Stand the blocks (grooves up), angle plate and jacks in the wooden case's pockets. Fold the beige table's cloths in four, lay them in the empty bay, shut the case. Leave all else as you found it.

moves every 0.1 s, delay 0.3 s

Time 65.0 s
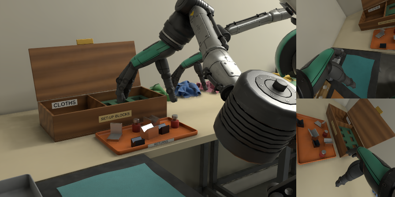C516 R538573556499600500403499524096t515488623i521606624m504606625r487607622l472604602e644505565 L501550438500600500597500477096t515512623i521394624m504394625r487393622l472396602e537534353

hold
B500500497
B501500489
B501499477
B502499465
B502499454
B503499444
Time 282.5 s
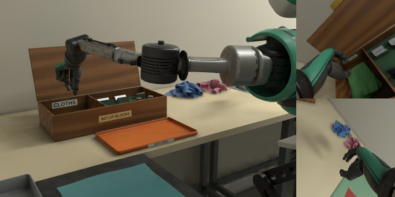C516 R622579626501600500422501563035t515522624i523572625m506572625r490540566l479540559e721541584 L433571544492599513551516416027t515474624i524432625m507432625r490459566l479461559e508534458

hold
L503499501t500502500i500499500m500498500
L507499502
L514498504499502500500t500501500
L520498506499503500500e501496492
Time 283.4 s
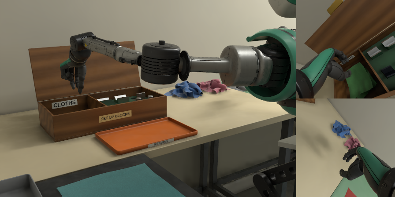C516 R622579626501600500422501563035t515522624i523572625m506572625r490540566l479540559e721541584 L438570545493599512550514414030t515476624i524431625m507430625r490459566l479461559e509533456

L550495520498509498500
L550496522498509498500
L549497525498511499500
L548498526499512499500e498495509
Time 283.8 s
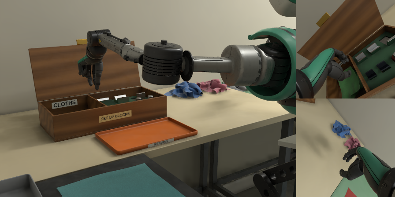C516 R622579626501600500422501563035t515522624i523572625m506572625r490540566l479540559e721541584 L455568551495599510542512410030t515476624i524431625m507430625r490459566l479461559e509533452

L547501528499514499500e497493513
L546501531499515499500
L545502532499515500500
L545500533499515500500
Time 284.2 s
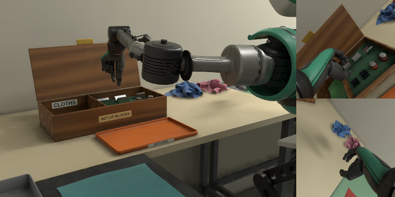C516 R622579626501600500422501563035t515522624i523572625m506572625r490540566l479540559e721541584 L474567560497600508529509405030t515476624i524431625m507430625r490459566l479461559e509532454

L544501533499515500500
L544501533500516500500e499493532
L544503533500515499500e501494533
L543504534500514500500e503494533
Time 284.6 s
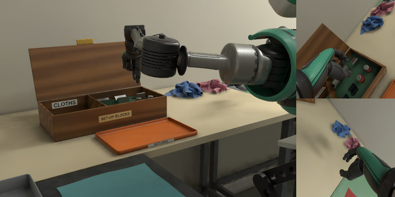C516 R622579626501600500422501563035t515522624i523572625m506572625r490540566l479540559e721541584 L493568573499600507509507401030t515476624i524431625m507430625r490459566l479461559e508530462

L542505535500513500500
L541507535500512500500
L540511536499511500500
L538512538499510500500
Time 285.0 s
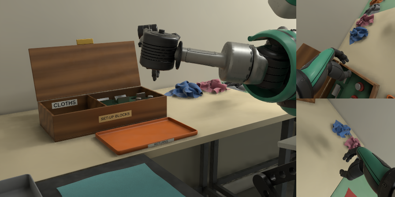C516 R622579626501600500422501563035t515522624i523572625m506572625r490540566l479540559e721542584 L510569586501600506488506401030t515476624i524431625m507430625r490459566l479461559e508528475

L536514539500509500500e514503542
L535515539500508500500e517505541
L535515539500508500500e521507543
L535515539501508500500e524509543
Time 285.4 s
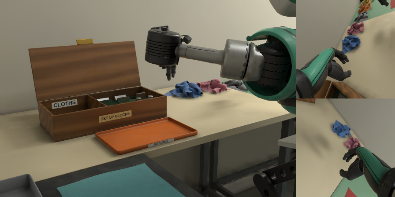C516 R622579626501600500422501563035t515522624i523572625m506572625r490540566l479540559e721541584 L526573601502600504472504404030t515476624i524431625m507430625r490459566l479461559e512528492

L535516539501508500500e528511542
L534517538500507501500e533513542
L531515535500506501500e535512538
L526513530501505501500
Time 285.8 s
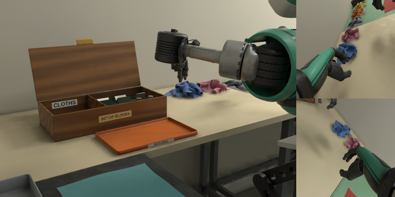C516 R622579626501600500422500563035t515522624i523572625m506572625r490540566l479540559e721541584 L541579616502600503461504408030t515476624i524431625m507430625r490459566l479461559e520531510

L520510524501504500500
L515507519501503500500
L510505513500502500500
L507504508500502501500
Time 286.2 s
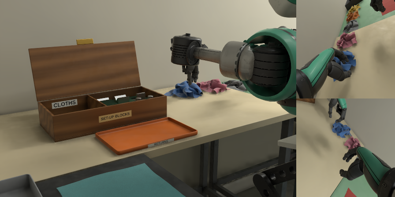C516 R622579626501600500422501563035t515522624i523572625m506572625r490540566l479540559e721541584 L553586630502600502453503412030t515476624i524431625m507430625r490459566l479461559e534536525

hold
L501499501501500500500
hold
hold
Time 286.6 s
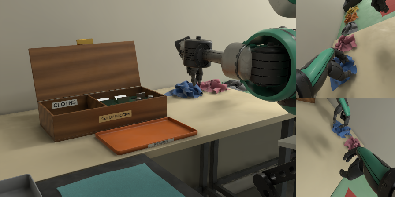C516 R622579626501600500422501563035t515522624i523572625m506572625r490540566l479540559e721541584 L558588636502600502449503414030t515476624i524431625m507430625r490459566l479461559e543539532

hold
hold
R498500500500499501500t500502500i500498500m500497500 L498498498t500503500i500497500m500497500
R494501501500497501500t500503500i500499500m500498500 L496496495500499500500
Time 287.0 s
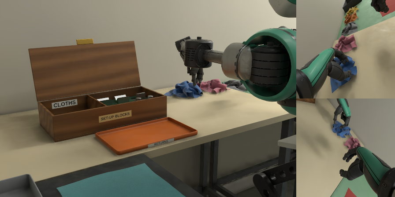C516 R622579626501600500422501563035t515522624i523572625m506572625r490540566l479540559e721541584 L559588637503600503449504414030t515476624i524431625m507430625r490459566l479461559e543539532

R487502503501495502500t501514497i499494499m500494498r500500498l500500498 L492492490500497500500
R480503504501493502500t499500500i500501500m500499500r500500501l500499500 L489489486500496500500
R473504506502490503500t500509498i500495499m500495499r500500499l500500499 L484485480500494500500
R468505507503488504500t499495502i501501501m500501502r500500501l500500501 L481483475500493500500e469482473
R465506508503487505500t500503500i500498500m500499500 L480484471499493500500
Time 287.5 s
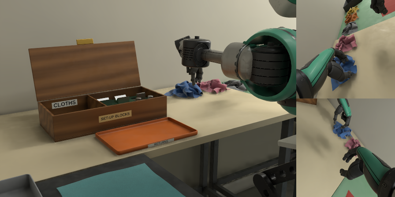C516 R620580627499600500420499560028t515527624i523569625m506569625r490540565l479540559e720542585 L557587635502600503451504413035t515478624i524428625m507428625r490459566l479461559e540538530

R464506507502487506500t500494502i500501501m500503501 L480486469499494500500
R464507508502487505500t500496500 L481490468499495500500
R464507509503488505500i500501500 L480493468499495500500
R463508508502489504500 L480495467498495500500
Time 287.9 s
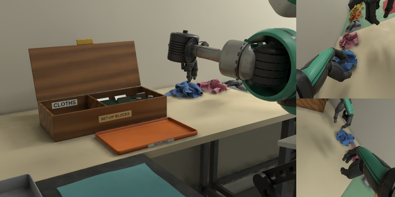C516 R608582630494600503412494547024t515529624i524568625m507567625r490540566l479539559e712545590 L550581626501600503459504409036t515478624i524428625m507427625r490459566l479461559e528531520

R463509508501489504500 L480495467498496500500e483492469
R462510508501490504500 L481495466499496500500e484492467
R462511509502490504500 L481495466499496500500e486493467
R461511508501490503500 L480495466498495500500
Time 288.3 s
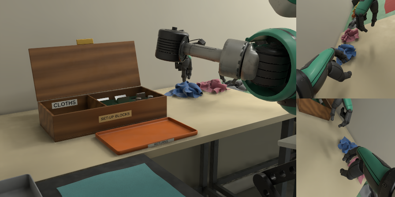C516 R593585633488599504406487531028t515525624i523568625m507569625r490540566l478539559e700549595 L542578613501600503466503406036t515478624i524428625m507427625r490459566l479461559e518529506

R462509508501491503500 L480494468498496500500
R467509506501492503500 L483497471498496500500
R474508506501494502500 L487497477499497500500
R483505504501496501500 L492497485
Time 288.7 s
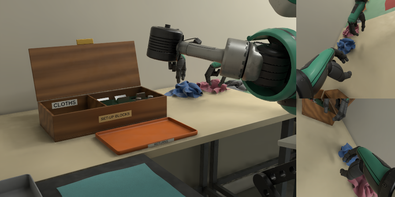C516 R577590637483599502403483516029t515525624i523568625m507569626r490540566l478539559e685553598 L534576599500600502472502404036t515478624i524428625m507427625r490459566l479461559e512526493

R490502503501498501500 L496498491499499500500
R496500501 L498499496
hold
R500500500
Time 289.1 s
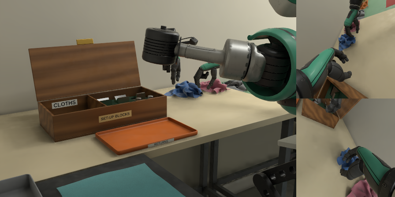C516 R566593639481598501402481507029t515525624i523568625m507569626r490540566l478539559e672555598 L528575590500600501476501403036t515478624i524428625m507427625r490459566l479461559e510526483

hold
hold
R500500500
R500501500500500499500
R499502500
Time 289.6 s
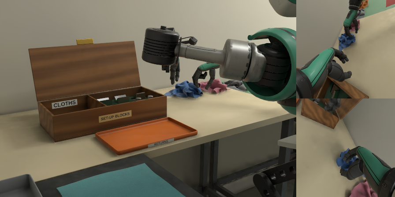C516 R565593639480598502402480506029t515525624i523568625m507569626r490540566l478539559e671555598 L528574589500600500477500403036t515478624i524428625m507427625r490459566l479461559e509526482

R499502500500500498500
R498503499500500496500
R497504499500500495500
R497505499500500495500
R498506500499500495500
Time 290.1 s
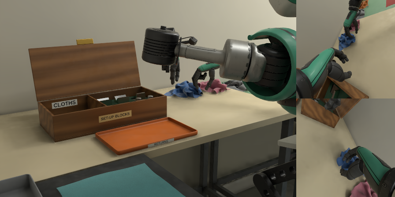C516 R564594639482598502402482507029t515525624i523568625m507569626r490540566l478539559e670555598 L528574589500600500477500403036t515478624i524428625m507427625r490459566l479461559e509526482

R497505499499500495500
R497505500500500496500
R496505500500500496500
R496506500500500496500
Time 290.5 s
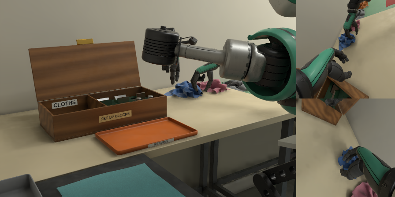C516 R564597639489599501401489507029t515525624i523568625m507569626r490540566l478539559e666554598 L528574589500600500477500403036t515478624i524428625m507427625r490459566l479461559e509526482

R494507500500500496500
R493508500500500497500
R494508500
R497507500
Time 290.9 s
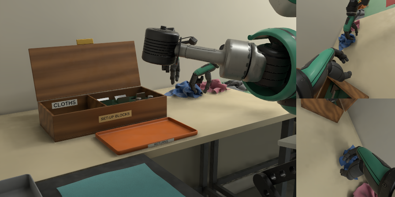C516 R562599639495600500400495507029t515525624i523568625m507569626r490540566l478539559e662553598 L528574589500600500477500403036t515478624i524428625m507427625r490459566l479461559e509526482

R499505500e499499501
R500503500
hold
hold
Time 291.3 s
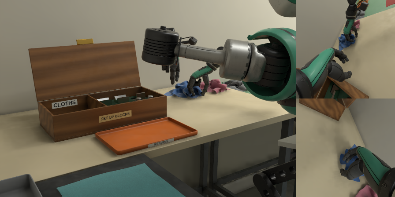C516 R560602639497600500400497507029t515525624i523568625m507569626r490540566l478539559e657554597 L528575589500600500477500403036t515478624i524428625m507427625r490459566l479461559e509526482

hold
R500502498500500502500
R501503498500500504500
R501503498
R501500499501500502500
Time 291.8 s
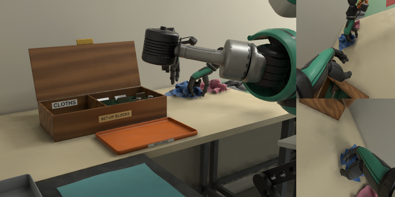C516 R560603639497600500400497507029t515525624i523568625m507569626r490540566l478539559e658553597 L528574589500600500477500403036t515478624i524428625m507427625r490459566l479461559e509527482

hold
R500500500t500500501
hold
Rt500504501i500496501m500494500
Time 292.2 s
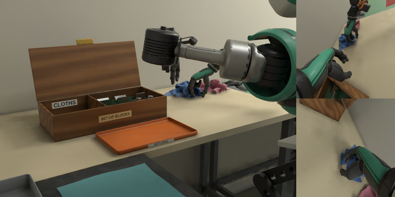C516 R560604638493600501400493507029t515525624i523568625m507569625r490540566l478539559e660555597 L528574589500600500477500403036t515478624i524428625m507427625r490459566l479461559e509527482

Rt500506500i500496500
Rt500507500i500495500m500494500
Rt500506500i500494500m500494500
Rt500506500i500495500m500494500
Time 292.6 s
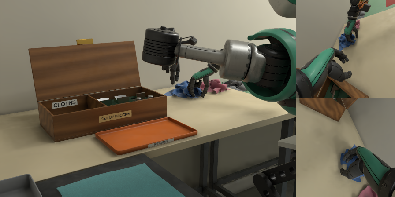C516 R560603638493600501400493507027t515525625i523568625m507568626r490540566l478539559e660555597 L528574589500600500477500403036t515478624i524428625m507427625r490459566l479461559e509527482

Rt500506500i500494500m500494500
Rt500507500i500494500m500494500
Rt500506500i500494500m500494500
Rt500507499i500494499m500494499
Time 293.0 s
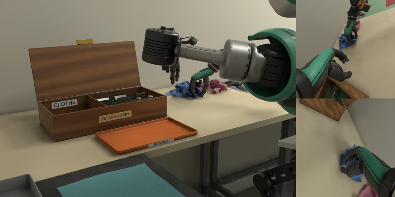C516 R560603638493600501400493507013t515532625i524561626m507559626r490540566l478539559e660555597 L528574589500600500477500403036t515478624i524428625m507427625r490459566l479461559e509527482

Rt500508499i500494499m500494499
Ri500495500m500494500
Rt500505500i500496500
Rt500505499i500496499m499498499
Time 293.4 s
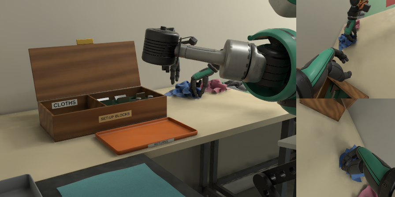C516 R560604638493600501400493506000t515540625i524554626m507552626r490540566l478539559e660555597 L528574589500600500477500403036t515478624i524428625m507427625r490459566l479461559e509527482

Rt501516494i498493497m499492495r500500499l500500499
Rt503530487i495486494m498486491r500500497l501500497
Rt504538481i494483492m497481489
Ri495482491m497482489r500500497
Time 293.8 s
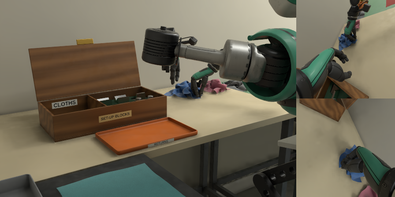C516 R560603638493600501400493506000t515541626i524550626m507549627r490540566l478539559e660555597 L528574589500600500477500403036t515478624i524428625m507427625r490459566l479461559e509527482

Ri496481491r500500497l501500498
Rl500500498
Rr500500497l500500498 L500499499
Ri493483492r500500497l500500498 L498499496500499500500
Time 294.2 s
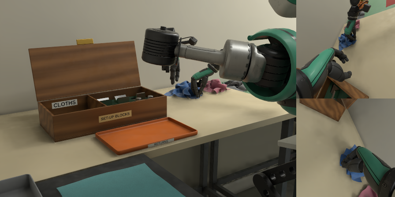C516 R560604638493600501400493506000t515546625i523550626m506547625r490540563l479539557e660555597 L528574589500600500477500403036t515478624i524428625m507427625r490459566l479461559e509527482

Rl500501498 L495498493500497500500
Rr500501498l500501498 L490497486500494500500
Rr500501498 L484495479500490500500e497498474
Rl500501499 L477494469500486500500e497498465
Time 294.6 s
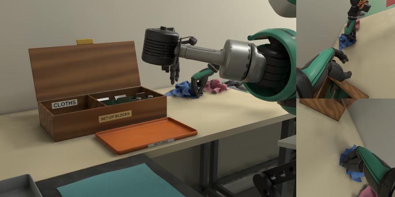C516 R560604638493600501400493507000t516548624i525549625m506546625r490540559l479539554e660555597 L527574588500600500477500403036t515478624i524428625m507427625r490459566l479461559e509527482

Rr499501499l500501499 L472493462500483500500e499501458
L469492458500482500500
Rr500501499l500501499 L469491457500481499500
Rr500502499 L469492458499481499500
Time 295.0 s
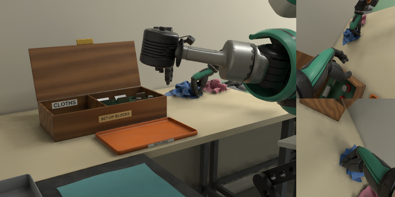C516 R560604638493600501400493506000t516547624i525549625m506546625r490541557l478541552e660555597 L520572579500600500493500400036t515478624i524428625m507427625r490459566l479461559e508526472

L469492459499482500500
L473493464499484500500
L478494471499487500500
L485496480499491500500
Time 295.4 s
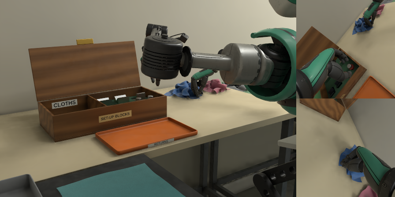C516 R560604638493600501400493506000t516547624i525549625m506546625r490543556l478542551e660555597 L508569562501600501519501402036t515478624i524428625m507427625r490459566l479461559e509530455

L491497488499494500500
L496499494
hold
hold
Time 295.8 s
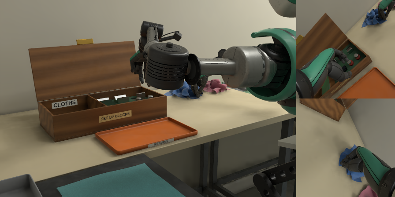C516 R560604638493600501400493506000t516547624i525549625m506546625r490543556l478542551e660555597 L499567551501600501535501406036t515478624i524428625m507427625r490459566l479461559e512533444

hold
R500500499502500498500
R499501499506500495500
R499502498510500493500
R499503498511500494500
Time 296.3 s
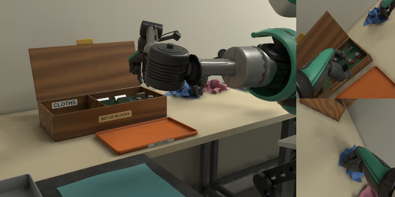C516 R560604638493600501400493507000t516547624i525549625m506546625r490543556l478542551e660555597 L499567550501600500537500407036t515478624i524428625m507427625r490459566l479461559e512534443

R500503499508501496500
R501503500504500498500
hold
hold
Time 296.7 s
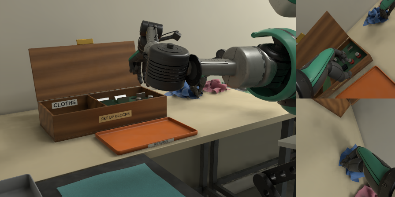C516 R560604638500599514400500506000t516548624i525548625m506546625r490543556l478542551e660553597 L499567550501600500537500407036t515478624i524428625m507427625r490459566l479461559e512534444

hold
R501503500500501500500
R501503498
R501503495500502499500
R501503491500503499500
R500503487500505500500
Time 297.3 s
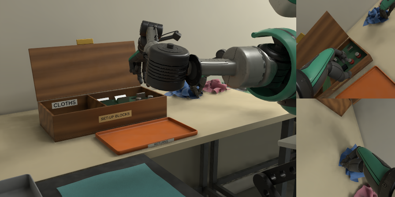C516 R560604638501599516400500506000t516548624i525548625m506546625r490543556l478542551e660552598 L499567550501600500536500407036t515478624i524428625m507427625r490459566l479461559e512534444

R500503483500506500500
R500504481500507499500
R500504480500507499500
R500505480499507500500
